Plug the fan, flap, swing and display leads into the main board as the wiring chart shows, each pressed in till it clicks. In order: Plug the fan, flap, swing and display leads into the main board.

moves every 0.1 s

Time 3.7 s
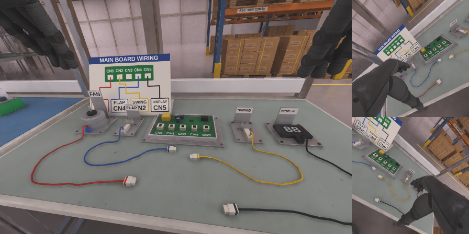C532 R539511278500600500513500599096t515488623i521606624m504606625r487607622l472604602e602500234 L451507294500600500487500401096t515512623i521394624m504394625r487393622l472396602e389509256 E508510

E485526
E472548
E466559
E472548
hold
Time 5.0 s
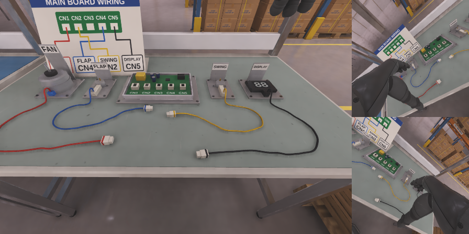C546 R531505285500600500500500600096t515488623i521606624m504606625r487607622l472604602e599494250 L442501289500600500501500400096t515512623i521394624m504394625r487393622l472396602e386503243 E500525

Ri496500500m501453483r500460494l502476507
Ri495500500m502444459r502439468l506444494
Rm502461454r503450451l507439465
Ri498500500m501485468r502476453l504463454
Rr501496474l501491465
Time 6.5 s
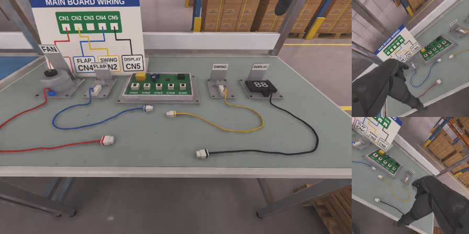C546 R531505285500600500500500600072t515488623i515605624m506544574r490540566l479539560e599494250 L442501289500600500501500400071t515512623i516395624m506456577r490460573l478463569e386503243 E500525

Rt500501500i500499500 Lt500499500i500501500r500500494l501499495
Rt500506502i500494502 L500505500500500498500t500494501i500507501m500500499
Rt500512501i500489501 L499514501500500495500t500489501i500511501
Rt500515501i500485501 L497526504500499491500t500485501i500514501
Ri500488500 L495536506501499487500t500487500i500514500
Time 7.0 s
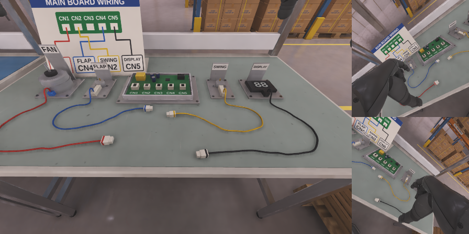C546 R531505285500600500500500600054t515499625i516593626m506544574r490540566l479539560e599494250 L442507291507600500501500400055t515501624i516406625m506457574r490460566l479461560e381508242 E500525

Rt500510500i500490500 L494542506501498484500t500488500i500513500
Rt500512500i500488500 L494545506501498483500t500487500i500513500
Rt500513500i500489500 L495544507501499484500t500486500i500513500e475540478
Rt500510500i500489500 L495545507501499484500t500489500i500505500e478538473
Rt500509500i500495500 L495545507501499483500t500493500i500505500
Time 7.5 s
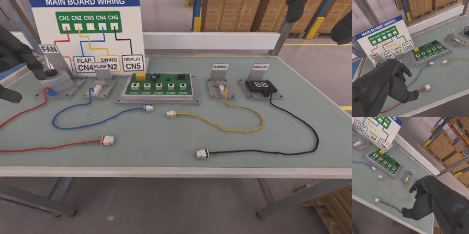C546 R531505285500600500500500600028t515517625i516576626m506544574r490540566l479539560e600494250 L440531295535594502504501400025t515481624i516426625m506456574r490460566l479461560e368529233 E500525

Rt500508500i500495500 L495545507501498484500t500499500
Rt500503500i499495500 L495546507501498484500t500501500i500501500
Ri499498500 L496546507501499484500t501491498i501510498m500500499r500499499l500499499
Rt501510498i501489498m500500499r500500499l500500499 L498545505501499485500t500498500i500501500m500500501r500499500l500499500
Rt500502499i500497499m500499500r500500501l501500500 L501541504501499487500t500491499i500509499m500500499r500500499l500500499
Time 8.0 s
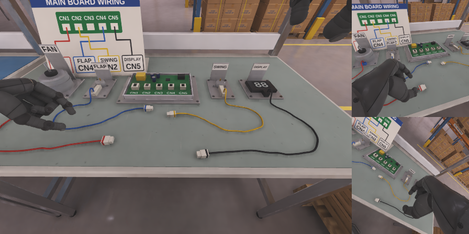C546 R531505285500600500500500600020t515522625i515571626m506544574r490540566l479539560e600494250 L438553299559581504506500400017t516476624i516432624m506457574r490460565l479461559e362546216 E500525

Ri499500500m500500501r500500501 L504536503500499489500t499503501i499496501m500500501r500500501l500500501
Rt499496501i499504501m500500501r500500501 L505529501500499491500
L505520500501499494500
L504513499501499497500
L502506499
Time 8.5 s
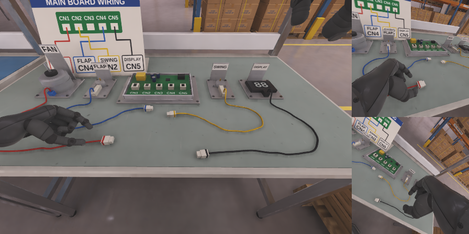C546 R531505286500600500500500600017t515524625i515569626m506544575r490540566l479539560e600494250 L441568300571570506508500400019t515477624i515429625m506457575r490460566l478461560e362549210 E500525

hold
L501499500500500500500
hold
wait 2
L501498499
R502498498 L502497498
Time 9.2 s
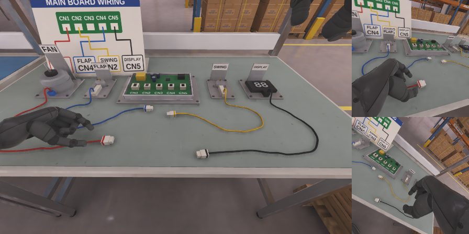C546 R531505286500600500500500600017t515524625i515569626m506544575r490540566l479539560e600494250 L441570300571570506508500400020t515477624i515429625m506457575r490460566l478461560e362549210 E500525

hold
hold
hold
L505503501t501498500i500501500
L509507502t500499500
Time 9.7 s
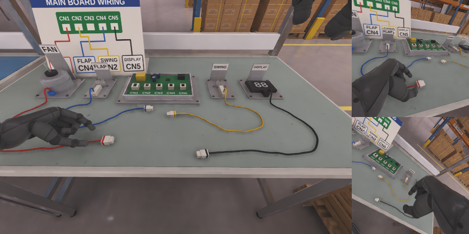C546 R531505285500600500500500600017t515524625i515569626m506544575r490540566l479539560e600494250 L442570300571570506508500400019t515477624i515429625m506457575r490460566l478461560e362549210 E500525

L513510503
L513512503500500499500
L512511502
R501499498 L509509500500500500500
L506506499
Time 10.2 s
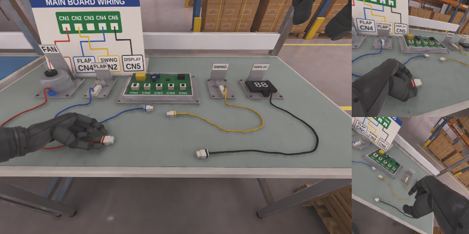C546 R531505285500600500500500600017t515524625i515569626m506544575r490540566l479539560e600494250 L448576301572569505508500400018t515476624i515430625m506457575r490460566l478461560e362549215 E500525

L504504499
hold
hold
L502501500
hold
Lt499498500i500503500
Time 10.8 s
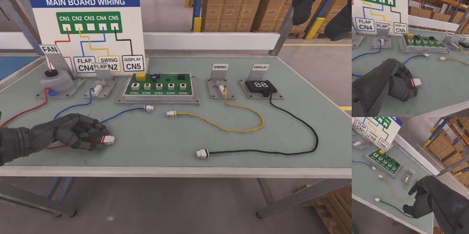C546 R531505285500600500500500600017t515524625i515569626m506544575r490540566l479539560e600494250 L448577302572569505507500400018t516476624i515430625m506457575r490460566l478461560e362549216 E500525

L502500499t499495500i500505500
L502498499
L503498499t499495500i500505500
Lt499495500i500505500
Lt500495500i500505500
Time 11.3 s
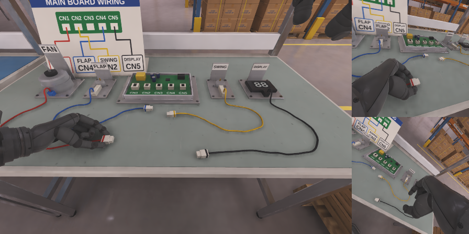C546 R531505285500600500500500600017t515524625i515569626m506544575r490540566l479539560e600494250 L449577302572569505507500400011t515472625i516435626m506457575r490460566l478461560e362549217 E500525

Lt500498500i500501500
Lt500493498i501507498m500500499r500500499l500500499
Lt501488496i502513496m500500497r500500497l501500497
L501498500500500501500t500492497i501509497
L502492503500500504500m500500497r500500497l501499497
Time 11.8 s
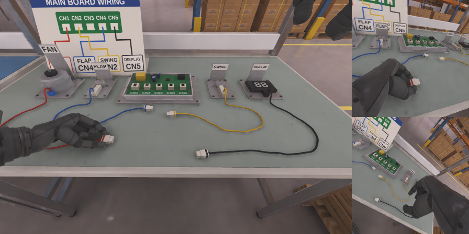C546 R531504285500600500500500600017t515524625i515569626m506544575r490540566l479539560e600494250 L449576302571570505508500400008t515470624i516438625m506456572r490460564l479461557e362549217 E500525

L503485508500501508500m500500497r500500497l501500498
L505478513499501513500i501507498m500500497r500500497l500500498e505486531
L507473516499501517500m500500497r500500497l500500498e509479539
L508470518500501519500t501491498i501508498m500500497r500500497l500500498
L508472519500501519500i501507498m500500497l500499498
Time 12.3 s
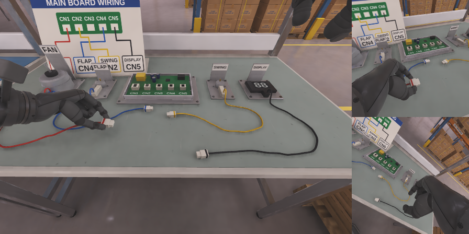C546 R531505285500600500500500600017t515524625i515569626m506544575r490540566l479539560e600494250 L450565310550586503506501400008t515470624i516438625m506456567r490460559l479460554e366541233 E500525

L509476522499501519500t501492498m500500497r500499497l500499498
L509481525499501519500m500500497l500499498
L510486527499501519500t501491498i501509497l500499498e529473539
L510490529500501519500t501489498i501511497m500499498r500499499e531473536
L510492531500501519500t501487497i501512496
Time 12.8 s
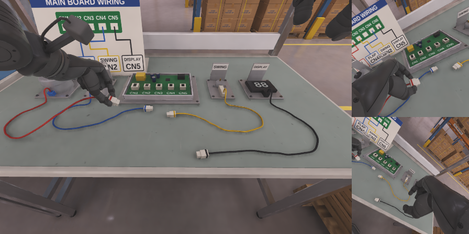C546 R531505285500600500500500600017t515524625i515569626m506544575r490540566l479539560e600494250 L453558323522598501504500400008t515470624i515438625m506456564r490459557l478458551e379527254 E500525

L510494531500501519500t501485496i502514496m500499499r499498499
L510495532500501519500t502484495i503516495
L510494532500501519500t502482494i503518494
L510494531500500519500
L510495531500501519500e545484523
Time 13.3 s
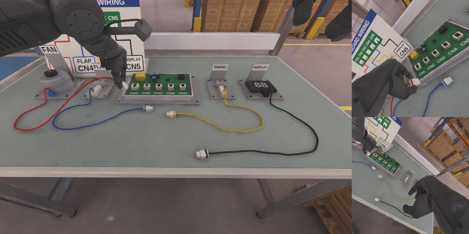C546 R531505285500600500500500600017t515524625i515569626m506544575r490540566l479539560e600494250 L457556341484599499502499400008t515469624i515438625m506455563r490457556l478458551e399518269 E500525

L510495531500501518500
L510496531500501518500
L509501528500501519500
L508506524500501519500
L506512517501501516500
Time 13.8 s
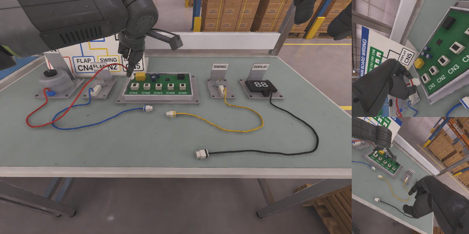C547 R531504285500600500500500600017t515524625i515569626m506544575r490540566l479539560e599494249 L461556356452588498501498400008t515469624i515438625m506455563r490457556l478458551e423514279 E500525

L503516509501501513500
L501516504500501510500t501486496i502515495
L500511501500501506500t501491498i502510497
L500505499t500493498i501508497
Li501508498
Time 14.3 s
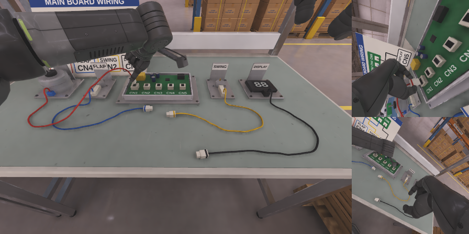C547 R531504285500600500500500600017t515524625i515569626m506544575r490540566l479539560e599494249 L461562358441581499500498400009t515470624i515438625m506455563r490457556l478458551e429517282 E500525

hold
hold
hold
L499499499
L498500499
hold
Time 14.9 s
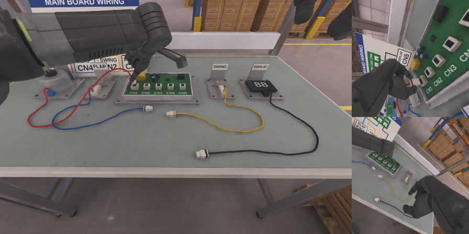C546 R531504285500600500500500600017t515524625i515569626m506544575r490540566l479539560e599494249 L461562358442581499500498400009t515470624i515438626m506455563r490457556l478458551e429517282 E500525

hold
hold
L500501499501501506500
L501504499501501510500e514498502
L502505499501501508500e512500502
L501503499
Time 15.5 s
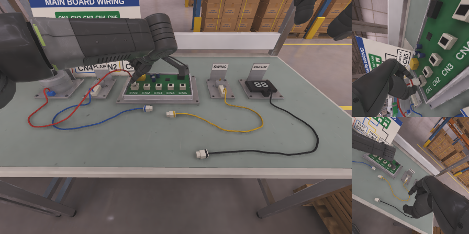C547 R531504285500600500500500600017t515524625i515569626m506544575r490540566l479539560e599494249 L461563358434575500499499400009t515470624i515438626m506455563r490457556l478458551e432517282 E500525

L499503499
L497501499
L498501499
L499501499
L500501499
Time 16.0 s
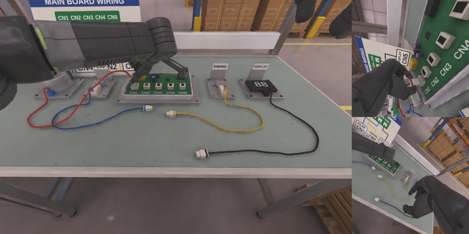C547 R531504285500600500500500600017t515524625i515569626m506544575r490540566l479539560e599494249 L460564358434575501499499400009t515470624i515438626m506455563r490457556l478458551e432517283 E500525

Lt502491498i502510497
Lt502489497i502512496
Lt502487496i502514495
L499500499500500499500t502485496i502515495
L499499499500500492500
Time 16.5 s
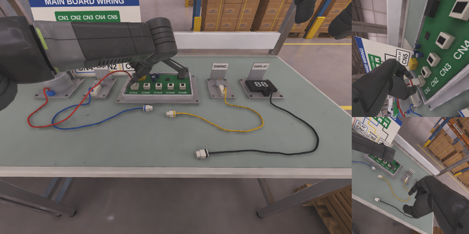C547 R531504285500600500500500600017t515524625i515569626m506544575r490540566l479539560e599494249 L461565358434575501499499400008t515470624i515438625m506455563r490457556l478458551e432517283 E500525

L499499499500500484500t502487496i502513496
L497498499500500480500i502512496
L498498499500500480500t502488497
L498499499500500480500t503489497i502511496
L498499499500500479500e475507495
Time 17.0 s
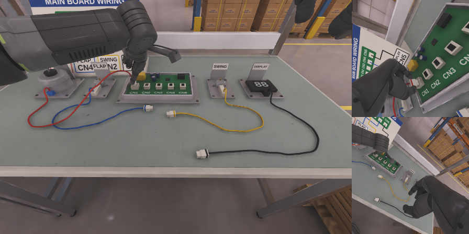C547 R531504285500600500500500600017t515524625i515569626m506544575r490540566l479539560e599494249 L461565358461592501499500400008t514470624i515438625m506455563r490457556l478458551e420520281 E500525

L498499499500500479500t503490497i502510497
L497499499500500481500
L498499499500501488500t502493499i501506499
Lt502492498i501508498
Lt502491498i501509497
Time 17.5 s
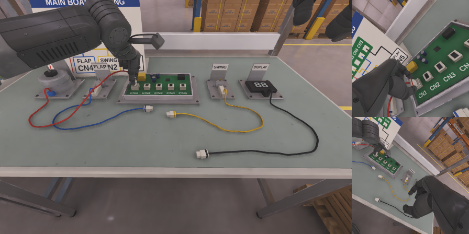C546 R531505285500600500500500600017t515524625i515569626m506544575r490540566l479539560e600494250 L461565359485599501498501400009t515470624i516438625m506455563r490457556l478458551e410523278 E500525

Lt502489497i501510497
hold
hold
L500500499500499500500t503486496i502513496
Lt504475491i504524490m500500501r500500501l501500501
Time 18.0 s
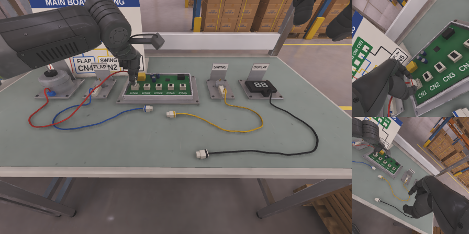C546 R531505285500600500500500600017t515524625i515569626m506544575r490540566l479539560e600494250 L461565359485599501498501400009t515470624i515438625m506455563r490457556l478458551e410523278 E500525

L500502499500499500500t506465484i507534483
L500503498500499499500
L500504498t505465484i507534482r500500499l500500499
L499506498m500500499
L499508498
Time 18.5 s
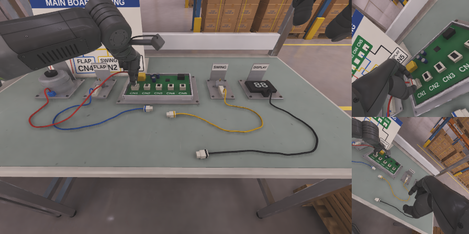C546 R531505285500600500500500600017t515524625i515569626m506544575r490540566l479539560e599494250 L461566359486599501500501400007t515468624i515438625m507455564r490457557l478458551e410524278 E500525

L499510498
L499511498
L498512498
Lt505465484i507535482r500499500
hold
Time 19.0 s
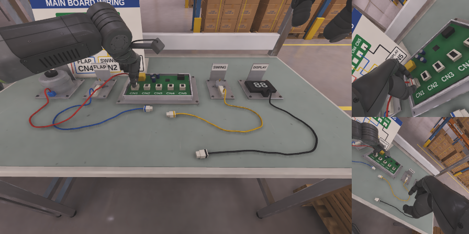C546 R531505285500600500500500600017t515524625i515569626m506544575r490540566l479539560e599494250 L461568359486599502500501400007t515468624i515438625m507455563r490458556l478458551e409525279 E500525

L498508498
hold
L498507498t503473489i505528488
L498503498t501490497i502510497
L499500499500500501500t500501500i500499500
L499499499t500501500
L499498499t500502500i499499500
L499496499t500502500i500498500
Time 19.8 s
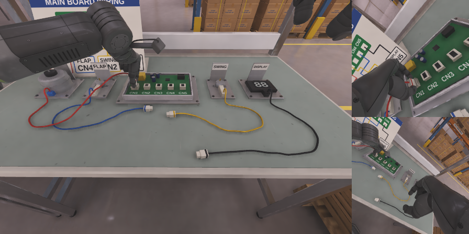C546 R531505285500600500500500600017t515524625i515569626m506544575r490540566l479539560e599494249 L461567358485599501499501400010t515471624i515436625m507455563r490457556l478458551e410524278 E500525

L499494499500500499500t500506500i500495500m500500502r500501501l500501501e502494499
L499489499500500496500t500508500i500492500r500500503e498495497
L499483499500500493500i500494500m500502507r500502506l501502505
L498476499500500488500t501503500m500502508r500501503l501501504
L497469498500500485500m500501507r500503504l501502504
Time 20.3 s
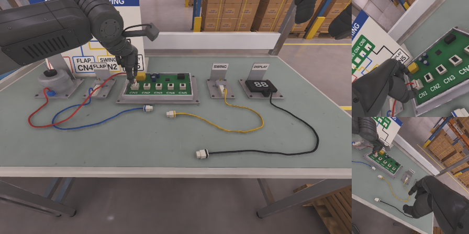C547 R531504285500600500500500600017t515524625i515569626m506544575r490540566l479539560e599494249 L461561358495600501500501400021t515479624i515428625m507457569r490459561l479460555e407522276 E500525

L496470494500499483500m500499505r500502504l501501503
L497477489500499482500
L497488483500500482500l500500502
L497496477500500482500r500499501
L497503471499500483500r500499501l500500501e468514480
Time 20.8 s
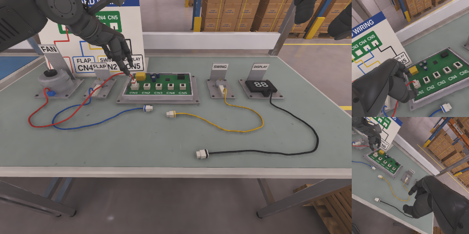C546 R531504285500600500500500600017t515524625i515569626m506544575r490540566l479539560e599494249 L461551353524597502501502400022t515479624i515428625m507456574r490461565l479461558e395526270 E500525

L498508467499500483500l500500501e467517477
L498511467500500483500e467519474
L498514468500500482500
L500518473499501482500
L502523479499501482500
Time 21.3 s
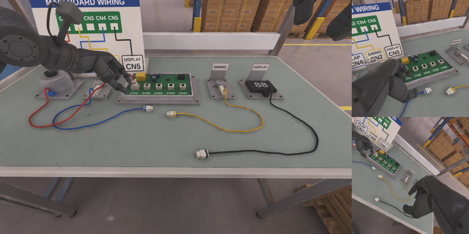C546 R531505285500600500500500600017t515524625i515569626m506544575r490540566l479539560e600494250 L461556337553585502502501400022t515479624i515428625m507456574r490460566l479461559e379536257 E500525

L504526488499500485500
L505526493500500488500
L505520497500500491500
L503513499500500494500
L501506500
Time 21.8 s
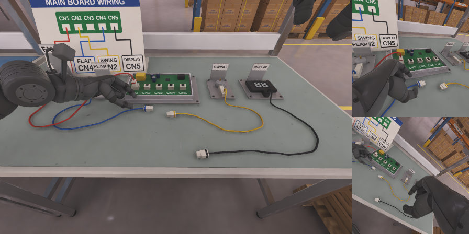C546 R531505285500600500500500600017t515524625i515569626m506544575r490540566l479539560e600494250 L463568332571571501502500400022t515479624i515428625m507456574r490460566l479461559e374546251 E500525

L501502499
hold
hold
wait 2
L502498500
hold
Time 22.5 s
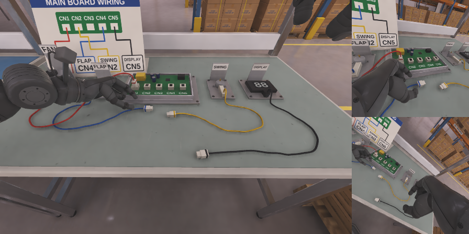C546 R531505285500600500500500600017t515524625i515569626m506544575r490540566l479539560e600494250 L464569333572570501502500400022t515479624i515428625m507456574r490460566l479461559e374546251 E500525

hold
hold
L505503499t500496500i500504500
L509507500
L513511501
L514512502t500497500i500504499
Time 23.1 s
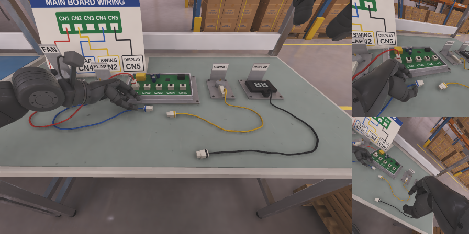C546 R531505285500600500500500600017t515524625i515569626m506544575r490540566l479539560e600494250 L466571333572570501502500400017t515476624i516431625m507456574r490460566l479461559e375547254 E500525

L512511501t501487497i502514496m500500498r500500498l500499498
L509509500500500500500t500501500i500501500m499500500r500500501l500499500e504500506
L506506499t500492498i500507498m500500499r500500499l501499499
L504504499t499506502i498492502m500500501r500500501l501500501
L502501499
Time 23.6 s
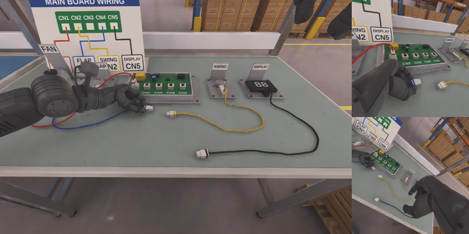C546 R531504285500600500500500600017t515524625i515569626m506544575r490540566l479539560e600494250 L471576334572570501501500400007t516469623i516438624m506456573r490460565l479460558e377547256 E500525

Lt499506502i499493502
Li500498501l500500501
hold
Lt499497500i500503500
L501499499t499494500i500506500
L502500499i500506500
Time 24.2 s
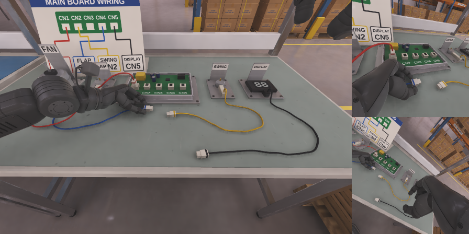C546 R531504285500600500500500600017t515524625i515569626m506544575r490540566l479539560e600494250 L471576334572570501501500400012t515472625i515434626m506456574r490460566l479461560e377547256 E500525

Lt500494500i501506500
L502499500t500494500i501507500
Lt499496499i500503499
Lt500492497i501508497l500500499
Lt500485495i502514495m500500497r500500497l500500497
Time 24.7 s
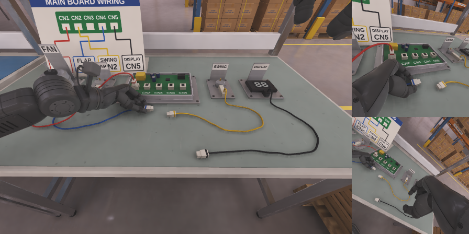C546 R531504285500600500500500600017t515524625i515569626m506544575r490540566l479539560e600494250 L472576334572570501501500400006t516469625i515440626m506456574r490460566l479461560e378547257 E500525

Lt501482494i503516494
L501498499t501489497i502510497m500500497r500500497l501500497
L502492500500500504500t500491497i501508497m500500497r500500497l501499498
L504484501500500508500m500500497l501499498
L506475503500500513500t501490497i501509497m500500497r500500497l500500498
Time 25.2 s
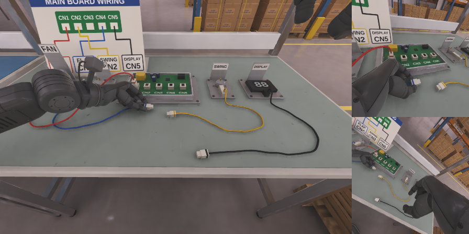C547 R531504285500600500500500600017t515524625i515569626m506544575r490540566l479539560e600494249 L472574334568573501501500400005t515468624i516440625m507456569r490460561l479460555e379545258 E500525

L507469504500500517500t501491498i501508498m500500497r500500497l500500498
L508466504500501519500t501490497i501509497m500500497l500500498
L508466504500500519500t501491498i501509498m500500497r500499498l500499498e526465518
L508467504500500519500t501490497i502510497m500500497r500499498l500499498
L509467505500500519500t501491498i501509498
